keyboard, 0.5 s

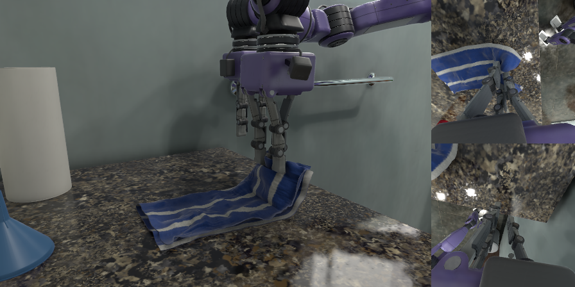R 69 130 729, 0 100 0, -46 0 89, 23. L 90 144 503, -3 100 -2, 91 4 41, 1. Camera 1129, -1 23 97, 100 3 0

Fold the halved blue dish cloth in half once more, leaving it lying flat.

L> a75 r7 s32 i1 q1 l2 z4
